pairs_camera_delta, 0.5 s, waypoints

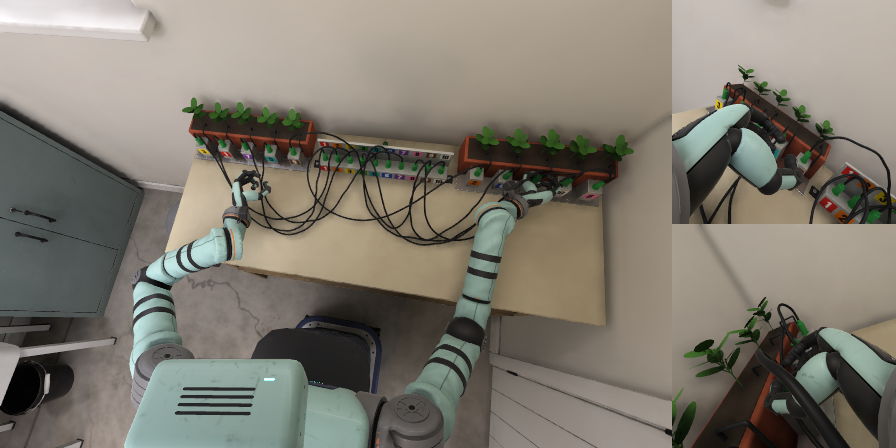R 531 -130 868, 33 -82 48, 94 28 -17, 11, tips 14 23 91, 14 58 91, 5 36 62. L -181 -115 851, 72 -50 48, 68 67 -32, 10, tips 14 -23 90, 15 -56 92, 5 -36 62. Base. Camera 940, -10 -27 -96

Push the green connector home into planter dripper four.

R: position x=-4 y=+15 z=-13 rotation rx=-0.7 ry=+3.1 rz=-0.8 grip=-1 thumb thumb_x=+0 thumb_y=+0 thumb_z=+0 index index_x=+0 index_y=-2 index_z=+0 middle middle_x=+0 middle_y=+1 middle_z=+0 | L: position x=+0 y=+0 z=+0 rotation rx=-0.6 ry=+0.2 rz=-0.3 grip=+1 thumb thumb_x=+0 thumb_y=+0 thumb_z=+0 index index_x=-1 index_y=+0 index_z=+0 middle middle_x=-1 middle_y=+0 middle_z=+0 | base forward=+0 left=+0 turn_left=+0.0
